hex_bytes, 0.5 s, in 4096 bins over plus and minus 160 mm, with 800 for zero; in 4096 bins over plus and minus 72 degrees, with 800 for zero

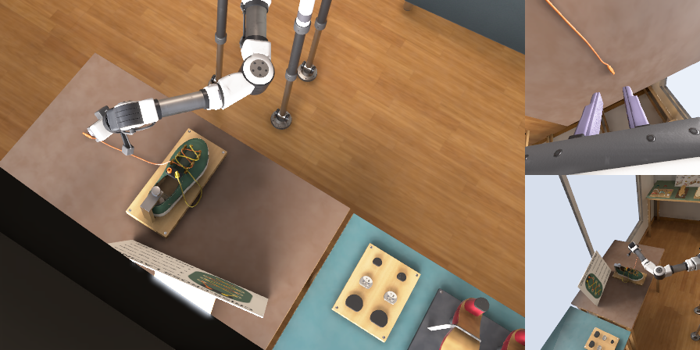R -348 1599 726, -51 83 21, -65 -21 -73, 30. Base. Camera 1699, 7 93 35, 100 -8 0

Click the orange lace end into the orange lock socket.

829826B868046FC620B98800800800
